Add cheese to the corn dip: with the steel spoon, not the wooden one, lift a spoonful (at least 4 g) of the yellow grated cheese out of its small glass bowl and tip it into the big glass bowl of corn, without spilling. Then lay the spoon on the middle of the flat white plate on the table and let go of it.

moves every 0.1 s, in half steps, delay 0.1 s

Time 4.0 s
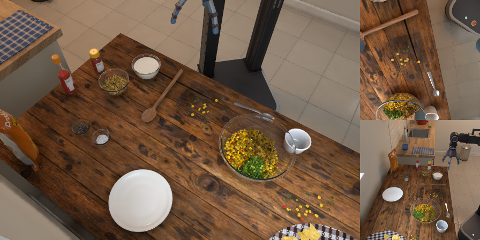C557 R511651449500600500598500519142t500418647i571541647m429541647e527589468

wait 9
R501500498
R509500493500496500500t500506500i495497500m505497500
R523500485500490500500t500512500i490494500m510494500
R542500472500478500500t500511500i490494500m510494500
R562500458500468500500t500509499i491495499m509495499
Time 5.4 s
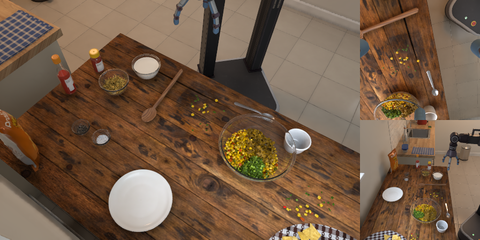C557 R514651447500600500597500523126t500429647i562536647m438536647e529589467

R578500446500460500500t500506500i491495500m509495500
R589500441500454500500t500505500i490495500m510495500
R592500438500452500500t500506500i490494500m510494500
R592500438500452500500t500507500i490494500m510494500
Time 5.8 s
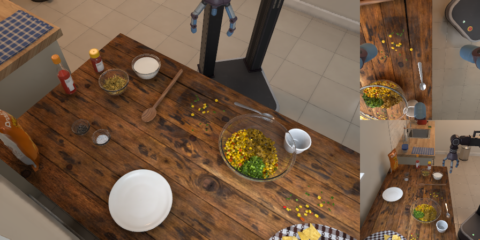C557 R527651438500600500589500545105t500436647i551530647m449530647e540589459

R591500437500454500500t500508500i490494500m510494500
R591500437498454499500t500508500i490494500m510494500
R591500437498454499500t500508500i490494496m510494496
R592500438499452497500t500508500i490494492m510494492
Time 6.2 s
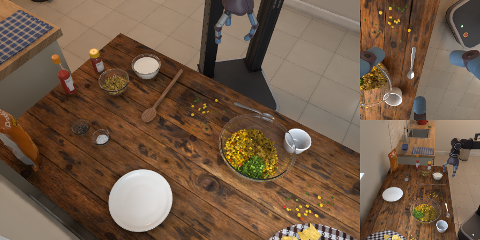C557 R541651428499600500575501566080t500446647i539523646m461523646e552589451

R590500439501454498500t500509500i490494488m510494488
R585500443501456498500t500510498i490494489m510494489
R570500453500464500500t500512492i496498494m503498494
R551500465498474499500t500512489i497498497m503498497
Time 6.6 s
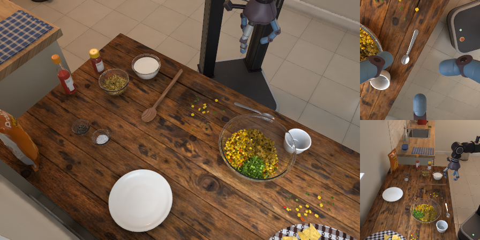C557 R554651419500600500557500583054t500458644i527516634m473516634e562589443

R530500481t500512488i498499499m503499499
Rt500510495m502499499
R504500498500498500500i490494495m510494495
Rt500497501i499499500m501499500
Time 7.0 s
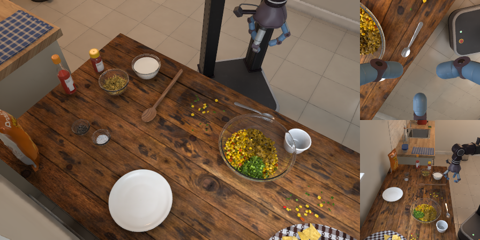C557 R558651417500600500551500586040t500471635i524514632m476514632e565589441

R500500500t500499498
Rt500500498
R500502500i497498498m503498498
R500508500t500507497i488494493m511494493
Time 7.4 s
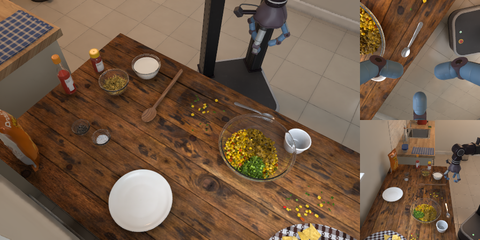C557 R558651417500600500551500586040t500470633i524513632m476513632e565589441

R500518500t500501499i501501500m499501500e500518500
R500530500e500530500
R500542500m493504504e500542500
R500552500t500499501e500550500
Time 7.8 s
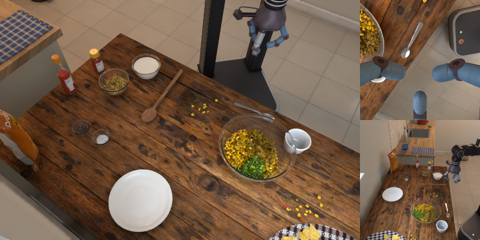C557 R558655417500600500551500586038t500472632i523514632m477513632e565593441

R500564500e500556500
R500572500e500560500
R500574500e500562500
R500574500e500562500
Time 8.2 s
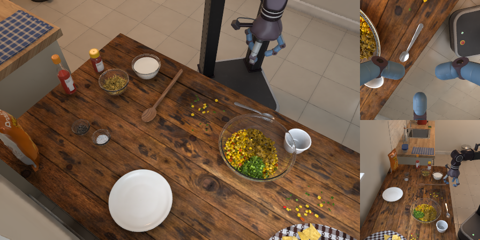C557 R558664417500600500551500586040t500471633i524514632m476514632e565603441

R500576500e500562500
R500576500e500562500
R500574500e500562500
R500574500e500562500
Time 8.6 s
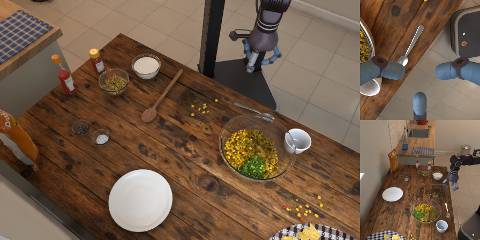C557 R558674417500600500551500586040t500471633i524514632m476514632e565613441

R501574498e500562500
R501574498e500562500
R500574500e500562500
R500574500e500562500
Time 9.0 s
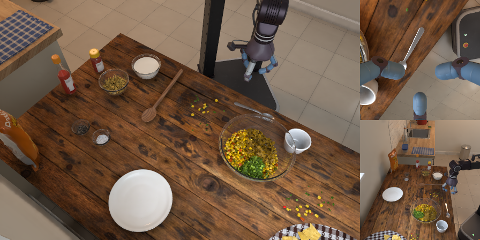C557 R558684416500600500551500586040t500471633i524514632m476514632e565623441

R500574500e500562500
R500576500e500562500
R500574500e500562500
R500576500e500562500
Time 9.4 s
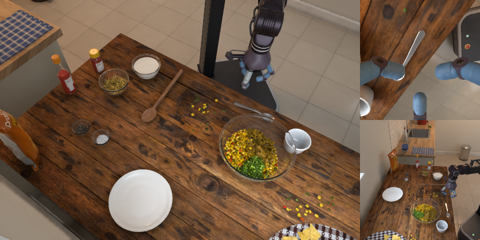C557 R558694417500600500551500586040t500471633i524514632m476514632e565633441

R500576500e500562500
R500574500e500562500
R500574500e500562500
R500576500e500562500
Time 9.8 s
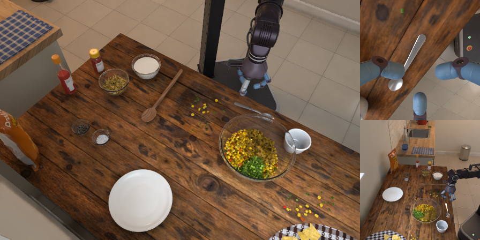C557 R558704417500600500551500586040t500471633i524514632m476514632e565643441

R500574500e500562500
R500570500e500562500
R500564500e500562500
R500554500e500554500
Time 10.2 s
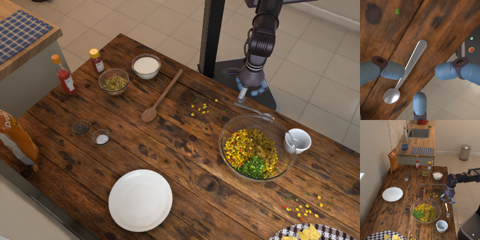C557 R558714417500600500551500586040t500471633i524514632m476514632e565653441

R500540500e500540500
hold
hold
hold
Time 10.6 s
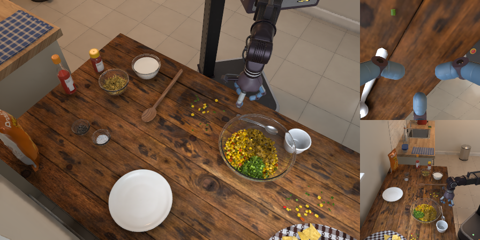C557 R558719417500600500551500586040t500471633i524514632m476514632e565658441

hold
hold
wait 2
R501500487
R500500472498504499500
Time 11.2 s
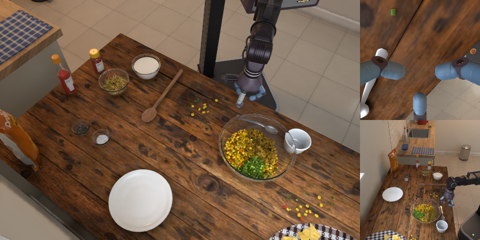C557 R558719417500600500551500586040t500471633i524514632m476514632e565658440

R502500445496508500500
R503500428494510499500
R503500428496510500500
R502500441496508500500
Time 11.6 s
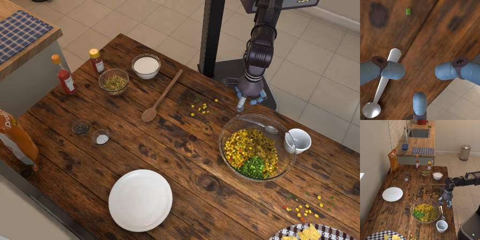C557 R559719408500600498554502584040t500471633i525514632m476514632e565658432

R500500465
R500500484
hold
hold
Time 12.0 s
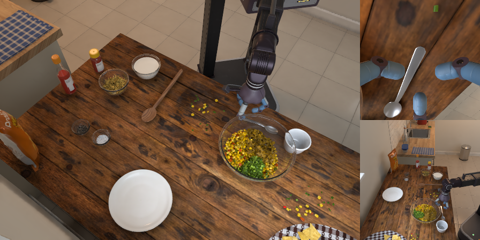C557 R559719402500600496557503582040t500471633i525514632m476514632e565658429

hold
R500506500
R500518500e500518500
R500536500e501536498
R500548500e501550498
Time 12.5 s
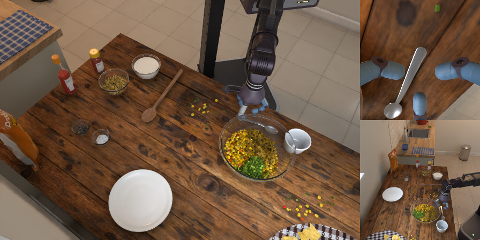C557 R559721402500600496557503582040t500471633i525514632m476514632e565660429

R500552500e501552498
R500540500e500542500
R500524500
hold
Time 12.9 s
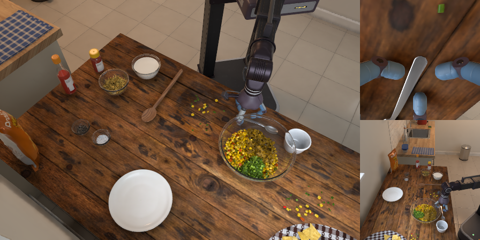C557 R559728402500600496557503582040t500471633i524514631m476514632e565667429

hold
Ri501501502
hold
Ri501501503m500501502
Rt500503500i500500502m501500501
Rt500505500i497499502m504499501
hold
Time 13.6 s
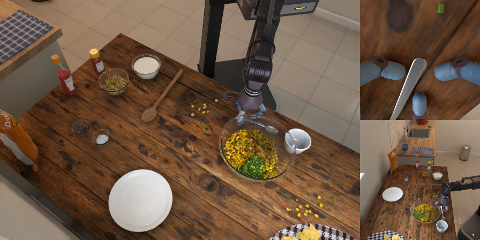C557 R559728403500600497557503582038t500474632i524513631m476513632e565667429

Rt500504500m504499501
Ri497499501m503498501
Rt500502500m503498501
Rt500502501i497498502m503498501
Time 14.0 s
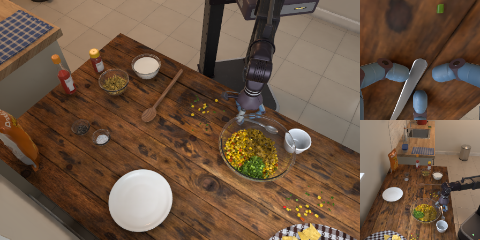C557 R559728403500600497557503582029t500478632i521512631m481511631e565667429

Rt500503501m503498501
Ri497498502m503498501
Rt500503500i497498501m503498501
Rt500503500i497498501m503498501
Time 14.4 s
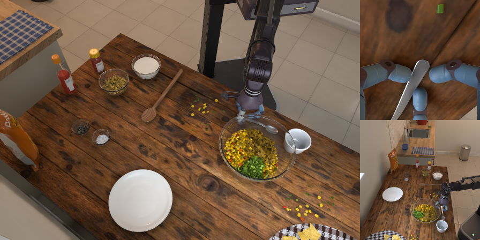C557 R559728403500600497557503582022t500480632i517510631m484509632e565667429

Rt500501500i497498501m503498501
Rt500498501i497499502m503498501
Ri497499502m503498501
Ri497499502m503498501
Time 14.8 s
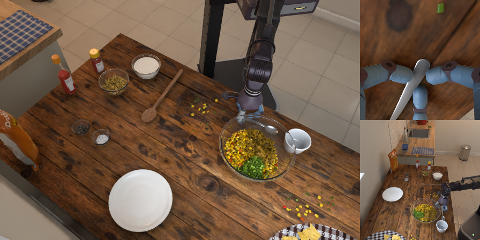C557 R559728403500600496557503582018t500481632i514508631m487508632e565667429

Ri497499502m503498501
Ri497498501m503498500
Ri497498501m504498500
Ri497498501m503498501
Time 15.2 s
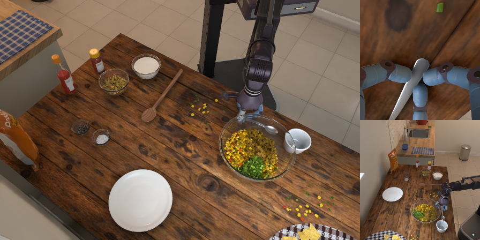C557 R559728403500600497557503582013t500480632i510506631m490507632e565667429

Ri497498501m503498501
Ri497498501m503497501
Ri497498501m503497501
Ri497498501m503497501
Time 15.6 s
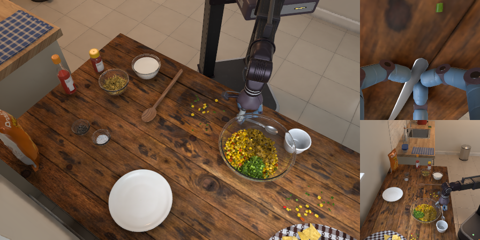C557 R559728403500600496557503582010t500479632i508505632m493505632e565667429

Ri497498501m503497501
Ri496498500m503497500
Rt500504499i498499499m503498498
Rt500505498i496498497m504497497
hold
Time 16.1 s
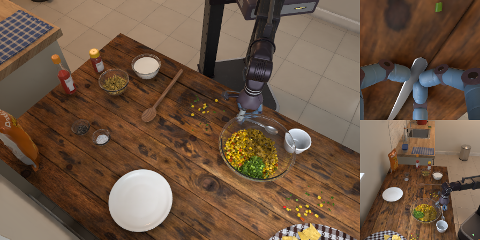C557 R559728403500600496557503582008t500479632i507504632m494505632e565667429

hold
hold
R498492496e499490497
R498476496e499476497
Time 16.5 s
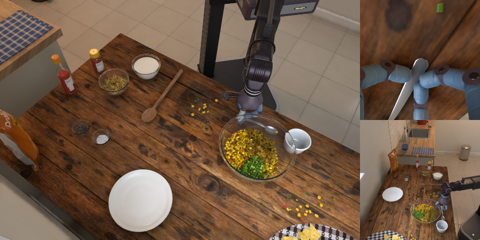C557 R559728403500600496557503582008t500480632i507505631m494505632e565667429

R499460497e499458497
R500452500t500504499e499452497
R500456500i496498498m504497498e501458498
hold
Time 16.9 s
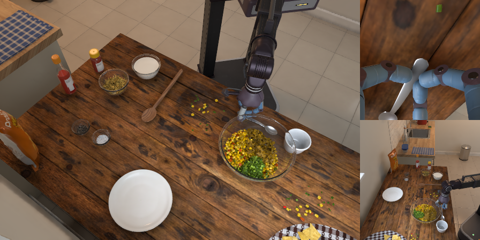C557 R559722402500600496557503582006t500481633i507504632m494504632e565660429

Rm504497497
hold
hold
R488500505
R474500512
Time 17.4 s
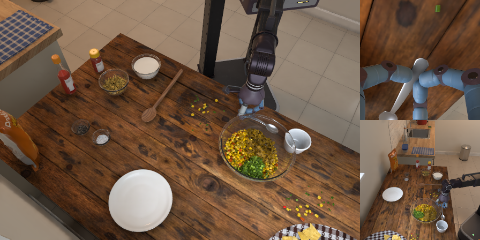C557 R559720402500600496557503582006t500481633i507504632m494504632e565659429

R445500526500502500500
R419500538500506500500
R400500548500516500500
R391500551500526500500
